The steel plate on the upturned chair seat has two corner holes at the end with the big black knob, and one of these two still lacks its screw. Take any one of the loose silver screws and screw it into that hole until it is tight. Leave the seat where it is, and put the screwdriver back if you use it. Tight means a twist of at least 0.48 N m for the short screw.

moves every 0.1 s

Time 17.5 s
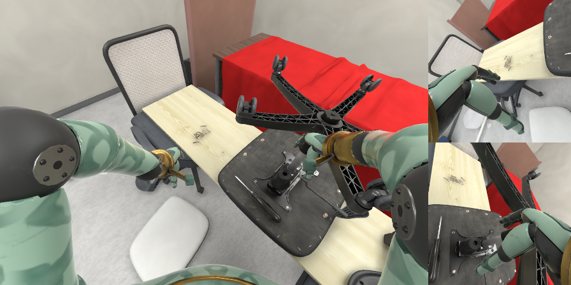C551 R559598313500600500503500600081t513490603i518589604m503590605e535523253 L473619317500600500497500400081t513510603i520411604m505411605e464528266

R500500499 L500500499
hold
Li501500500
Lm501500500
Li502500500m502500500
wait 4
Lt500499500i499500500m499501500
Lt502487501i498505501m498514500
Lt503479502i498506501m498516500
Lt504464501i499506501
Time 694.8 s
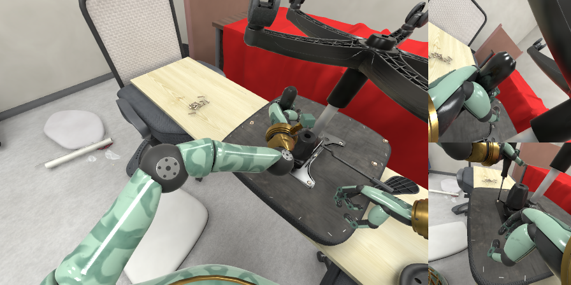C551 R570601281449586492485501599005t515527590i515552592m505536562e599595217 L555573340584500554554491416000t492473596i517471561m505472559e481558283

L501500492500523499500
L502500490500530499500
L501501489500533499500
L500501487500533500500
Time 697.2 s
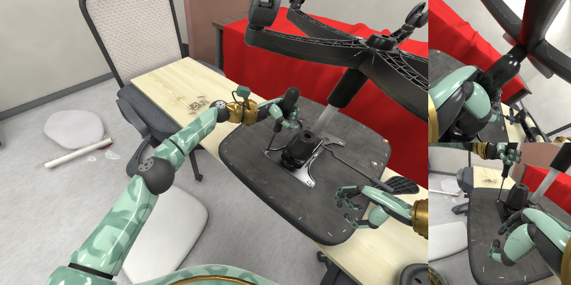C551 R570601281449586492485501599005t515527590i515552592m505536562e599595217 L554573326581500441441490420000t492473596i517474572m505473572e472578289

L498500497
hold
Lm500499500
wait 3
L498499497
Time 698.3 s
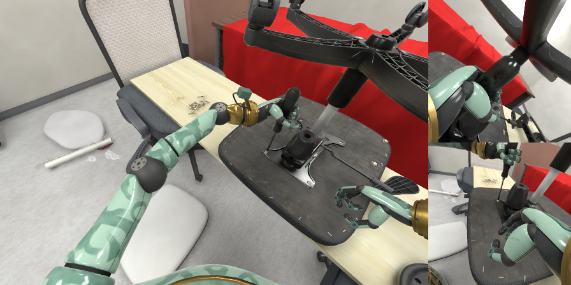C551 R570601281449586492485501599005t515527590i515552592m505536562e599595217 L554573327586500449449490414000t492473596i516474572m505472571e467578290

L503499505500473500500
L505497506500467499500
L503497507500463498500e509444492
L499499512500460499500e528453485
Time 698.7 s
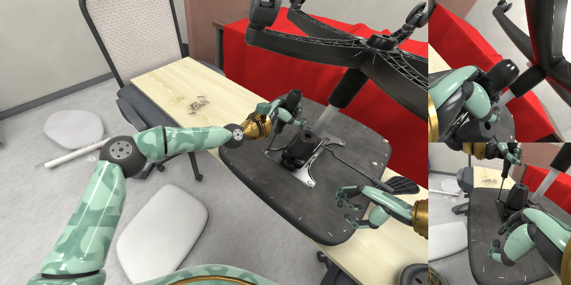C551 R570601281449586492485501599005t515527590i515552592m505536562e599595217 L557572331599498489489490401000t492473596i516474572m505472571e462563290

L496502515500458501500e540470481
L495501514500458501500e546487480
L495500510500465501500e540503485
L497500505500474501500e529515491
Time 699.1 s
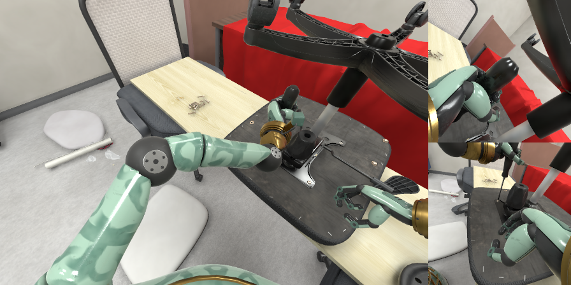C551 R570601281449586492485501599005t515527590i515552592m505536562e599595217 L555572339589499546546491412000t492473596i516474572m505472571e478555283

L498501502499485500500e518515496
L498501500
L498500499500499500500
hold
hold
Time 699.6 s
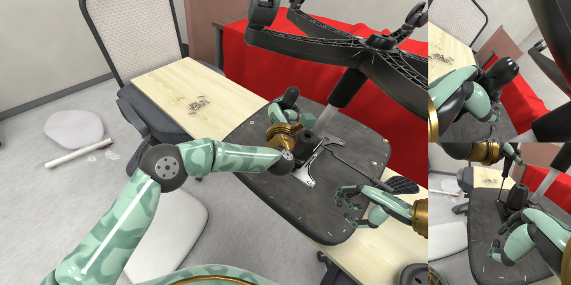C551 R570601281449586492485501599005t515527590i515552592m505536562e599595217 L554572341582500558558490419000t492473596i516474572m505472571e482559282

Li500500494m500501491
Lm500501490
Li500499494m500500491
Li500498495m500499493
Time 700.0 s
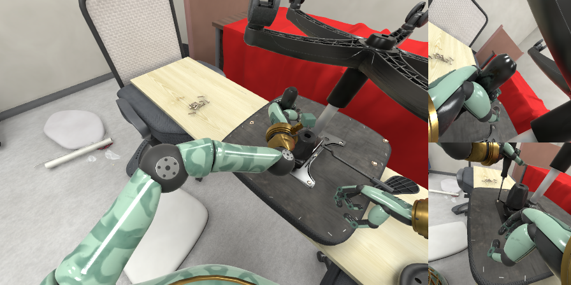C551 R570601281449586492485501599005t515527590i515552592m505536562e599595217 L554572341582500558557490419000t492473596i516473566m505473563e482559282

Li500498495m500498493
Li500498495m499499492
Li501498495m499498492
Li501498495m499498492
Li501498495
Li501498495
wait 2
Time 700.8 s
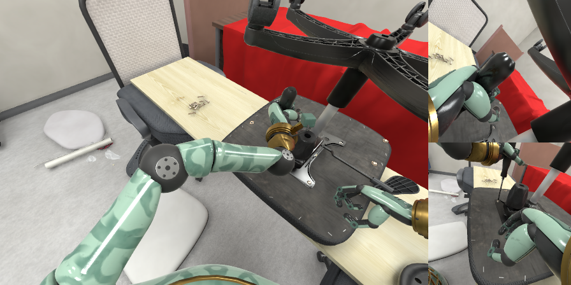C551 R570601281449586492485501599005t515527590i515552592m505536562e599595217 L554572341582500558557490419000t492473596i517471561m504472559e482559282

hold
hold
L499500500
hold
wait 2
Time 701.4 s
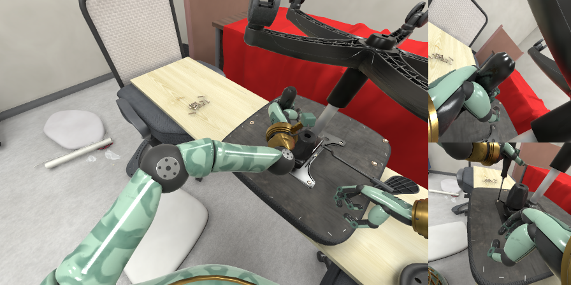C551 R570601281449586492485501599005t515527590i515552592m505536562e599595217 L554572341582500558557490419000t492473596i517471561m504472559e482559282

L500500497500507499500
L501500495500515499500
L501501493500523499500
L502501490501529500500
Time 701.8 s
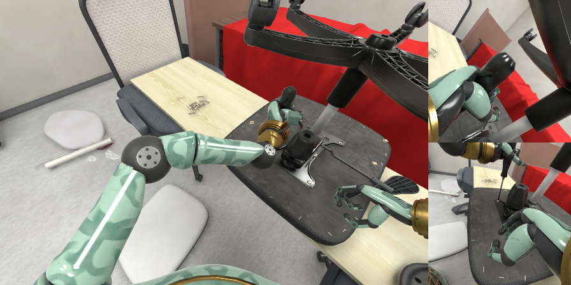C551 R570601281449586492485501599005t515527590i515552592m505536562e599595217 L556572338594500534534490406000t492473596i517471561m504472559e475557285

L501501488500532500500
L500501488500533499500
L499501488500534499500
L498501488500534500500
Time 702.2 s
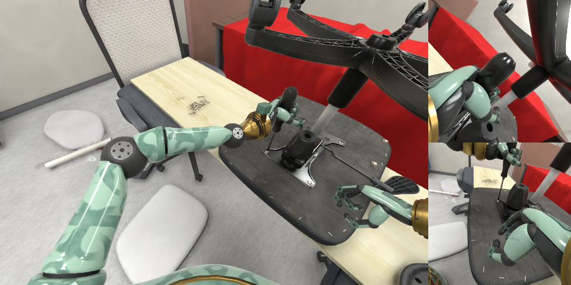C551 R570601281449586492485501599005t515527590i515552592m505536562e600595217 L557572331599500484485490402000t492473596i517471561m504472559e462564290

L495501490500533500500
L493502492500531500500
L493502493499525499500
L495501493499518498500
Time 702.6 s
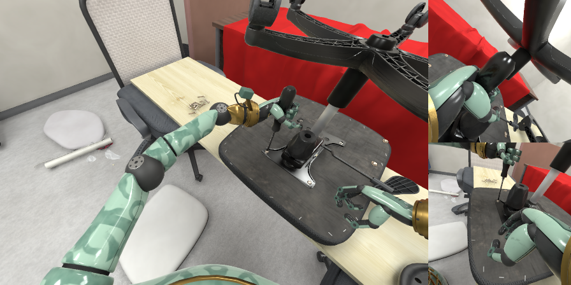C551 R571601281449586492485500599005t515527590i515552592m505536562e599595217 L554573327584501446446490416000t492473596i517471561m504472559e467578291

L497501495500510498500
hold
L499501498499501499500
hold
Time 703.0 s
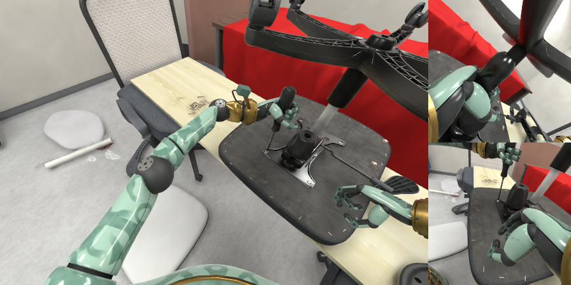C551 R570601281449586492485501599005t515527590i515552592m505536562e599595217 L554573326581501441441490420000t492473596i517471561m504472559e472577290

hold
Li500502505m500502506
Li500502506m500499510
L499501499i500501506m500497512
Li500500506m500496512
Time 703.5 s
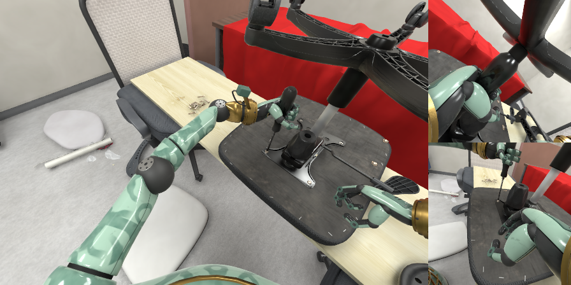C551 R570601281449586492485501599005t515527590i515552592m505536562e599595217 L554573326580501441441490420000t492473596i517473567m504472568e472577289

Li500501506m500501506
Li500501504m500503501
Li499501501m500503497
Lm501501497
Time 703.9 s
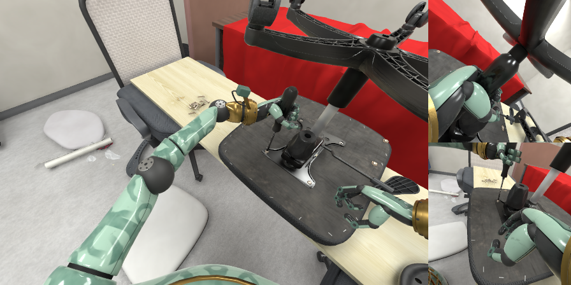C551 R570601281449586492485501599005t515527590i515552592m505536562e599595217 L554573326581500441441490420000t492473596i517474572m504473573e472577289

hold
L498500497
Lm500499500
hold
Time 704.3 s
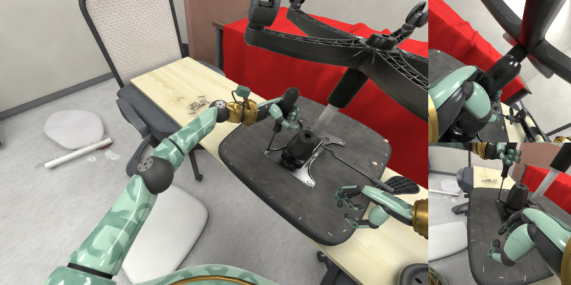C551 R570601281449586492485501599005t515527590i515552592m505536562e599595217 L554573326581500441441490420000t492473596i516474572m505473571e471577289

hold
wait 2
L498499496
hold
L498500498
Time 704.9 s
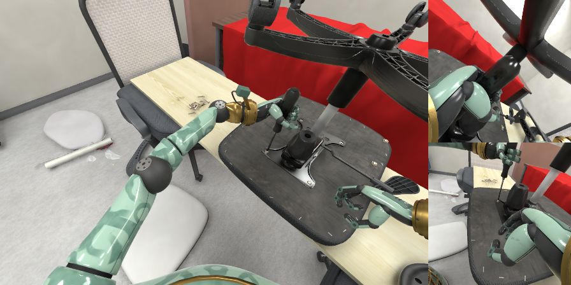C551 R570601281449586492485501599005t515527590i515552592m505536562e599595217 L554573326581500441441490420000t492473596i516474572m505472571e470577290

hold
hold
L500499500500491500500
L502499503500481500500
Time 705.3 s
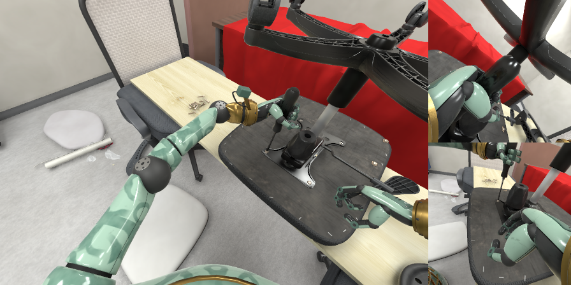C551 R570601281449586492485501599005t515527590i515552592m505536562e599595217 L554573327584500445446490417000t492473596i516474572m505472571e467578290

L502498505500473500500
L504497506500467499500
L503498507500463498500e510445492
L500499512500460499500e530449483
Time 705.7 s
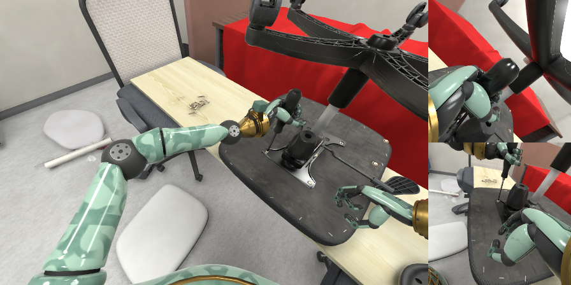C551 R570601281449586492485501599005t515527590i515552592m505536562e600595217 L557572331599499489489490401000t492473596i516474572m505472571e462563290

L496501515500458501500e543466479
L495500514501458501500e546487479
L495500510501465501500e539506486
L496501506500474501500e528517493
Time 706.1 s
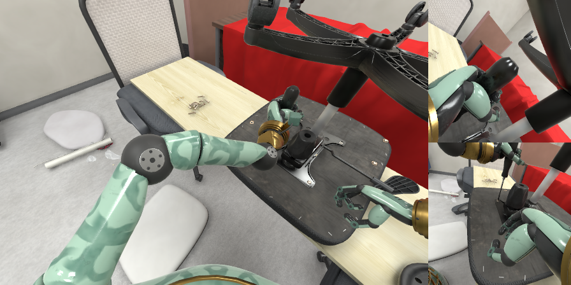C551 R570601281449586492485501599005t515527590i515552592m505536562e599595217 L555572339589499546546491412000t492473596i516474572m505472571e478555283

L497501503499485500500e517515497
hold
L499500498500499500500
hold
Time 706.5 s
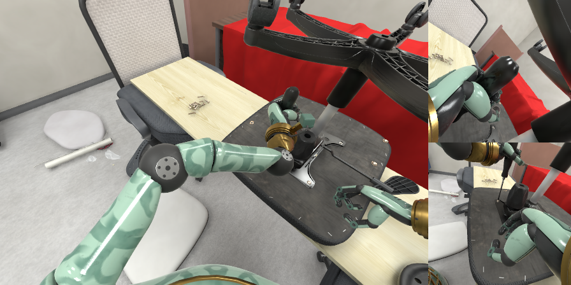C551 R570601281449586492485501599005t515527590i515552592m505536562e599595217 L554572341582500558557491419000t492473596i516474572m505472571e482558282

hold
Li500499494m500499493
Lm500501490
Li500499494m500501491
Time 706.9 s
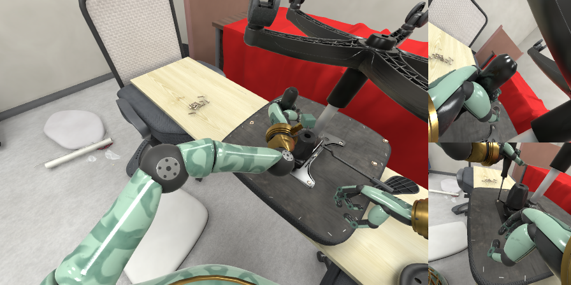C551 R570601281449586492485501599005t515527590i515552592m505536562e599595217 L554573341582500558557491419000t492473596i516473567m505472564e482558282

Li500498494m500500490
Li500498494m499500490
Li500498494m499499490
Li500498494
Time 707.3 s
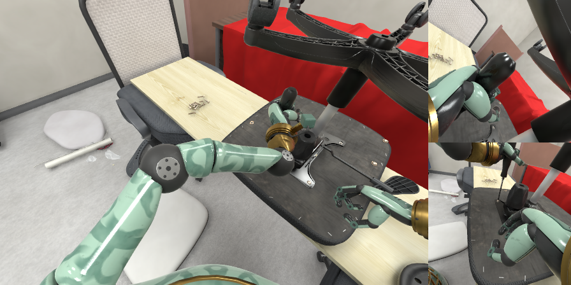C551 R570601281449586492485501599005t515527590i515552592m505536562e599595217 L554572341582500558557491419000t492473596i516472562m504473558e482558282

Li500498494m500498493
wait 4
L499500500
hold
hold
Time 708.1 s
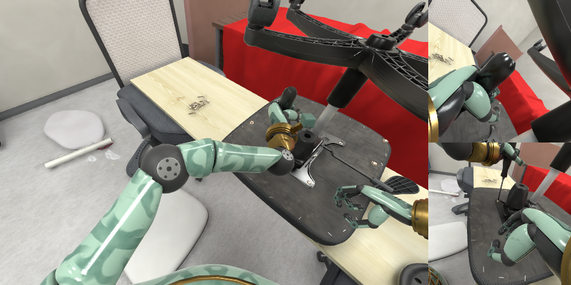C551 R570601281449586492485501599005t515527590i515552592m505536562e599595217 L554573341582500558557491419000t492473596i516472561m504473558e482559282

hold
L500500497500505499500
L501500496500512499500
L501501494500520500500
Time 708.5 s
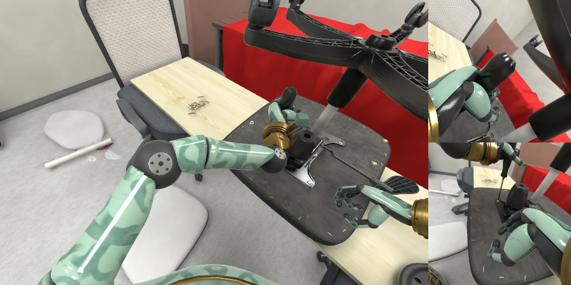C551 R570601281449586492485501599005t515527590i515552592m505536562e599595217 L555573340588500547547491412000t492473596i516472561m504473558e479558283

L501502492500525500500
L501502490500527499500
L501502490500527499500
L500502490500528499500
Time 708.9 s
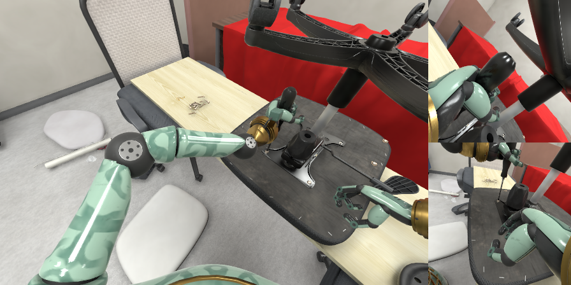C551 R570601281449586492485501599005t515527590i515552592m505536562e600595217 L557573335600500508508491401000t492473596i516472561m504473558e468558288

L499502490500528499500
L498502490500528499500
L497502491500528500500
L495502492500527500500
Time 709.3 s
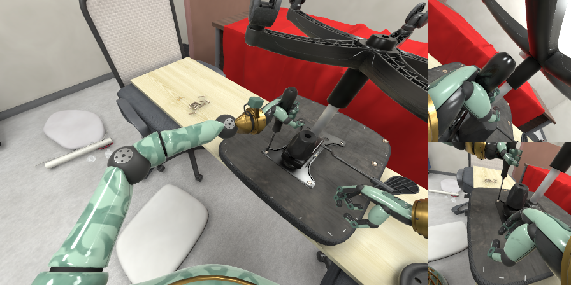C551 R571601281449586492485501599005t515527590i515552592m505536562e600595217 L556573329594502467467490406000t492473596i516472561m504473558e461572292

L494502493499526499500
L494502493499521498500
L495502494499516498500
L497502496499509498500
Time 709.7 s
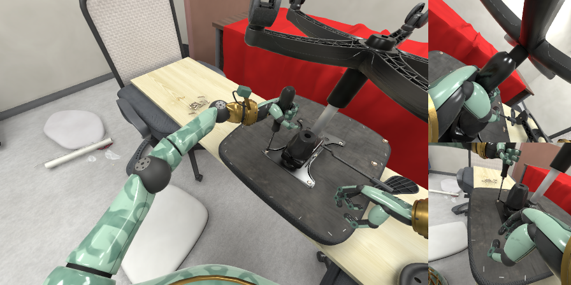C551 R570601281449586492485501599005t515527590i515552592m505536562e599595217 L554573327581501442442490419000t492473596i516472561m504473558e470578290

hold
hold
Li500502505m500502507
Li500502506m500500510
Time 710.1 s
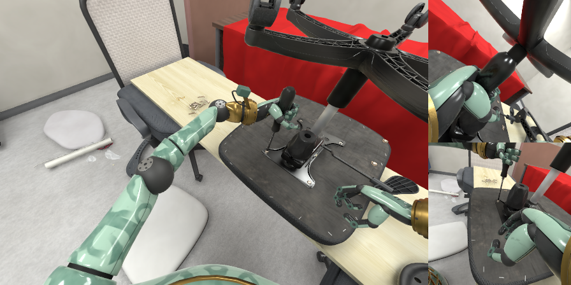C551 R570601281449586492485501599005t515527590i515552592m505536562e600595217 L554573326581501441441490420000t492473596i516473564m504475561e472577290

Li500501506m500497512
Li500500506m500497511
Li500501506m500501506
Li500501504m500503501
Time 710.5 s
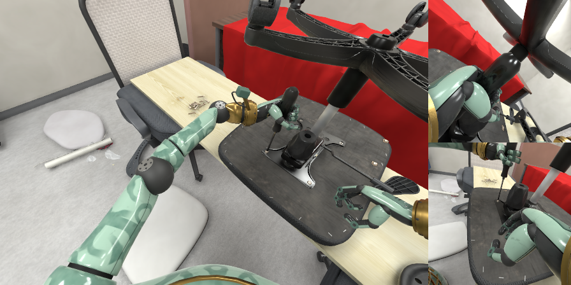C551 R570601281449586492485501599005t515527590i515552592m505536562e599595217 L554573326581500441441490420000t492473596i516474571m504472573e471578289

Li500501501m500501498
Li500500499
hold
Lm500499500
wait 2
Lm500499500
hold
L498500497
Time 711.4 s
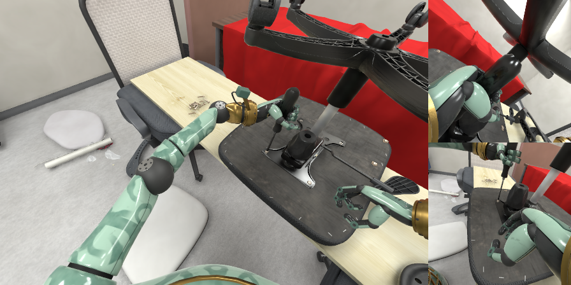C551 R570601281449586492485501599005t515527590i515552592m505536562e599595217 L554573326581500441441490420000t492473596i516474571m504472571e471578289

L498500496
hold
hold
hold
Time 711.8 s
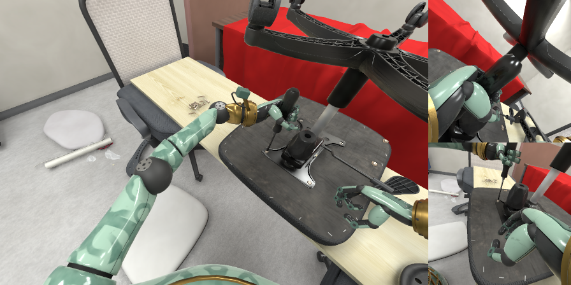C551 R570601281449586492485501599005t515527590i515552592m505536562e599595217 L554573326581500441441490420000t492473596i516474571m504472571e470578290

L500499500501491500500
L502498503501481501500
L502498506500473500500
L504496506500467499500
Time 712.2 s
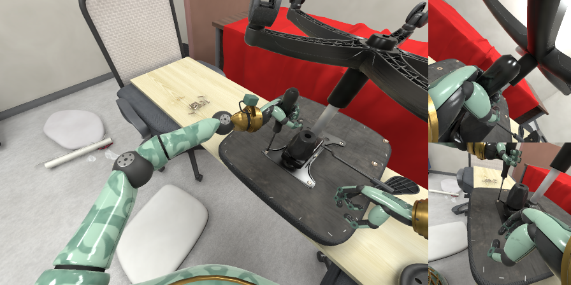C551 R570601281449586492485501599005t515527590i515552592m505536562e599595217 L556573329595500469469490405000t492473596i516474571m504472571e461576291

L503496507500463498500e509446493
L499499512500460499500e529453485
L497502516500458501500
L496501515500458501500
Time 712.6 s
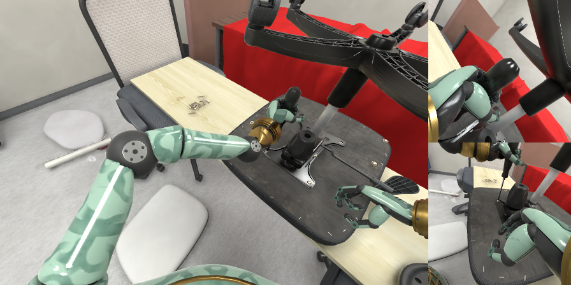C551 R570601281449586492485501599005t515527590i515552592m505536562e599595217 L556572337596499528528491404000t492473596i516474571m504472571e470556286

L495501510500465500500e540504485
L496500505500474500500e528516492
L497501502499485500500e517515496
hold
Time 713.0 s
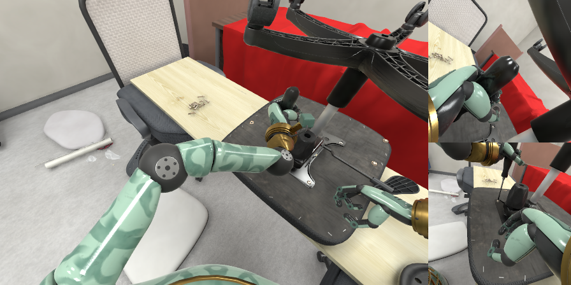C551 R570601281449586492485501599005t515527590i515552592m505536562e599595217 L554572341582500557557490419000t492473596i516474571m504472571e481558282

L499500499500499500500
hold
hold
Li500499494m500501491
Lm500501490
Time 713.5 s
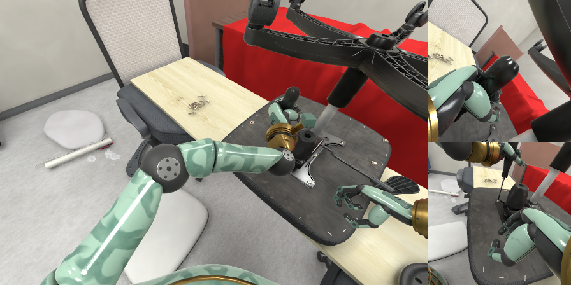C551 R570601281449586492485501599005t515527590i515552592m505536562e599595217 L554572341582500558558490419000t492473596i516474571m504472571e482558282

Li500499494m500500491
Li500498494m500499491
Li500498494m501499491
Li500498494m501499491
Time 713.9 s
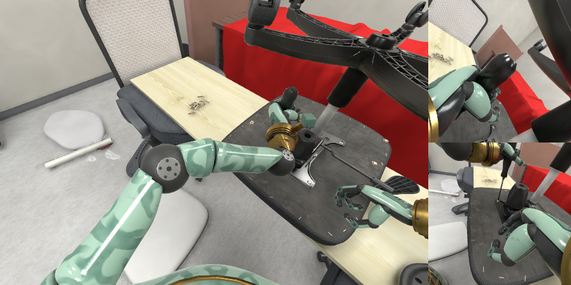C551 R570601281449586492485501599005t515527590i515552592m505536562e599595217 L554572341582500558557490419000t492473596i516472564m504473561e482558282

Li500498494m501499491
Li500498494m501498492
Li500498494
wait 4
L499499499
hold
hold
L500500497500506500500
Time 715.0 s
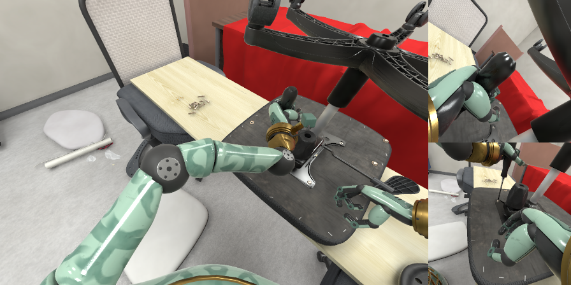C551 R570601281449586492485501599005t515527590i515552592m505536562e599595217 L554572341582500558557491419000t492473596i516472562m505473559e482558282

L501500496500512499500
L501500494500519499500
L501501491500525500500
L501501490500527500500
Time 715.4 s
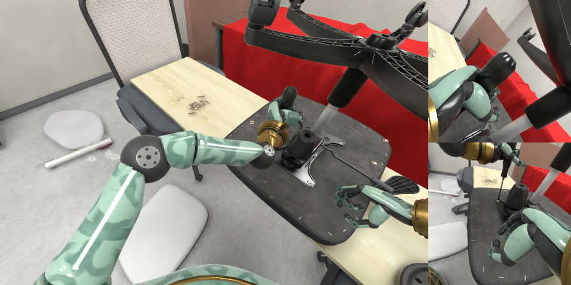C551 R570601281449586492485501599005t515527590i515552592m505536562e599595217 L556572338593500538538491408000t492473596i516472562m505473559e473557286

L501501490499527499500
L500501490499527499500
L499501490500528499500
L498501490500528499500
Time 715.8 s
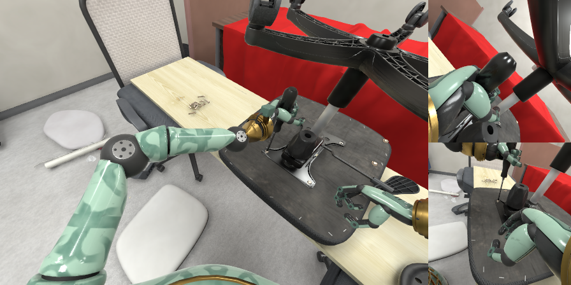C551 R570601281449586492485501599005t515527590i515552592m505536562e599595217 L557572332600500492492491401000t492473596i516472562m505473559e463563290

L497501491500527500500
L495501492500526500500
L494501493499526499500
L495501493499522498500
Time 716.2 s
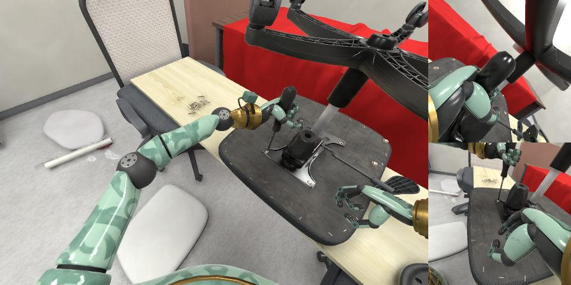C551 R571601281449586492485501599005t515527590i515552592m505536562e600595217 L555573328589502454454490412000t492473596i516472562m506473559e464577291

L496501494499516498500
L497501496499508498500
hold
hold
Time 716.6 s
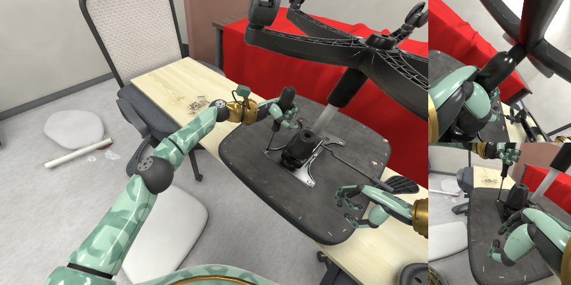C551 R570601281449586492485501599005t515527590i515552592m505536562e599595217 L554573326581501441441491420000t492473596i516472562m506473559e471577290

L499501498499500499500
hold
Li500502505m500502506
Li500502506m500499510
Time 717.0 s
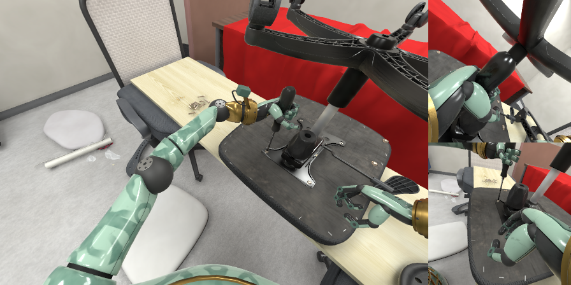C551 R570601281449586492485501599005t515527590i515552592m505536562e600595217 L554573326580501441441490420000t492473596i516472562m506473559e471577290

Li500501506m500497512
Li500500506m500495513
L499499498i500501506m500500507
Li500501504m499502502
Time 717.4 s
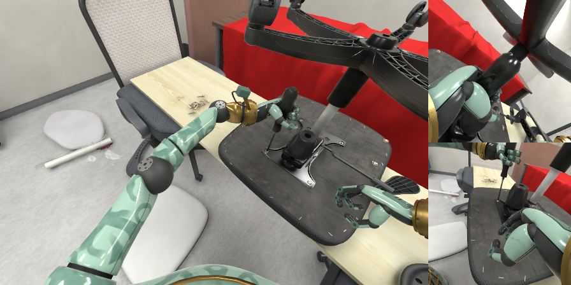C551 R570601281449586492485501599005t515527590i515552592m505536562e599595217 L554573326581500441441490420000t492473596i516474571m506471574e471577289

Li500500501m499502497
Li500500499
hold
Lm500499499
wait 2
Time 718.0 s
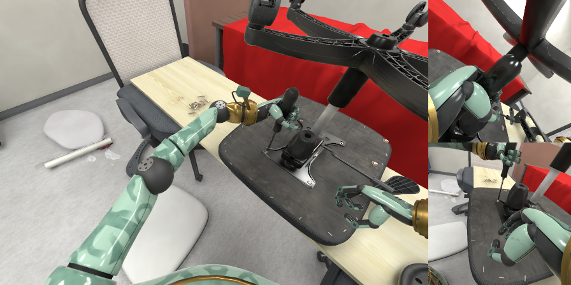C551 R570601281449586492485501599005t515527590i515552592m505536562e599595217 L554573326581500441441490420000t492473596i516474572m505472571e471578289

hold
hold
L498500497
hold
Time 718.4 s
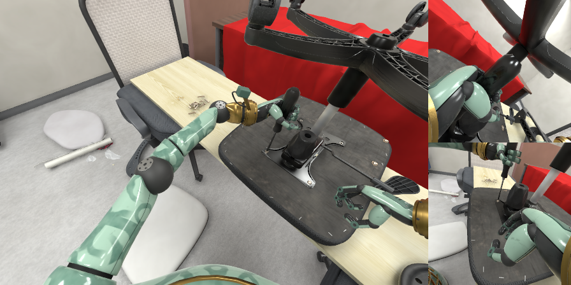C551 R570601281449586492485501599005t515527590i515552592m505536562e599595217 L554573326581500441441490420000t492473596i516474572m505472571e471578289

L497500497
hold
hold
L499499497
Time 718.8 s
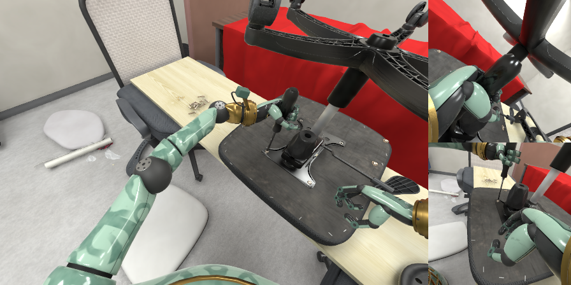C551 R570601281449586492485501599005t515527590i515552592m505536562e599595217 L554573326581500441441490420000t492473596i516474572m505472571e470578290

L500499499500495500500
L501499501500487500500
L502498504500478500500
L504497506500470500500
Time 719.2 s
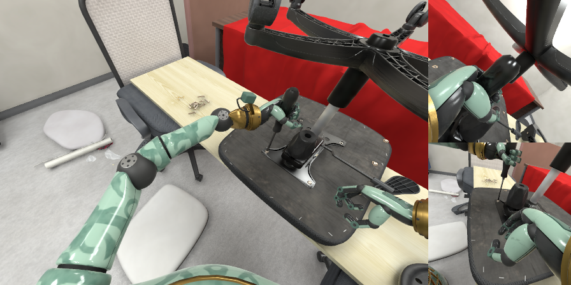C551 R570601281449586492485501599005t515527590i515552592m505536562e599595217 L556573328593500463463490408000t492473596i516474572m505472571e462577291

L504497507500465499500e499451497
L501498510500461498500e519446488
L497500514500458500500e536458482
L496500515501458501500
